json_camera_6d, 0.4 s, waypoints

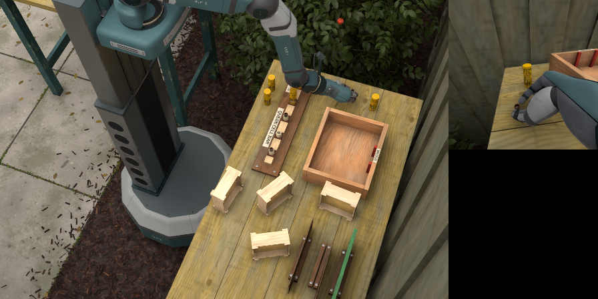R 433 -200 1951, 57 -10 82, 68 62 -40, 8, tips 16 30 124, 15 62 125, 7 44 74. Camera 1662, -8 -48 -87
{"arm": {"position": [0.433, -0.200, 1.951], "rotation": [0.464, -0.780, -0.420, 0.678, 0.618, -0.398], "gripper": 0.008, "thumb": [0.016, 0.030, 0.124], "index": [0.015, 0.062, 0.125], "middle": [0.007, 0.044, 0.074]}}

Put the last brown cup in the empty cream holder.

{"arm": {"position": [0.438, -0.201, 1.956], "rotation": [0.460, -0.783, -0.418, 0.683, 0.613, -0.397], "gripper": 0.005, "thumb": [0.015, 0.031, 0.124], "index": [0.016, 0.060, 0.126], "middle": [0.007, 0.044, 0.074]}}
